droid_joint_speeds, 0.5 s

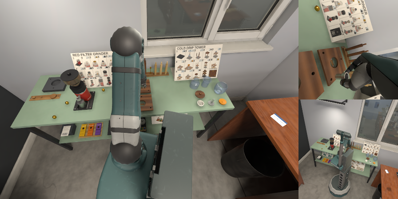R joints 81 36 120 -20 -36, 140 -533 147, -32 -24 -92, 60 -80 0, 10, tips 15 29 124, 16 64 126, 7 45 63. Torso joints 719. Base. Head -77 54. Camera -44 102 861, 13 -57 -81, -98 -22 0

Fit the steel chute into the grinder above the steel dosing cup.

[-0.41, -0.26, 0.19, 0.07, 0.01, 1.00, 0.000, 0.000, 0.000, 0.000, 0.000, 0.000, 0.000, 0.000, 0.000, 0.000, 0.000, 0.000, 0.000, 0.00, 0.00]
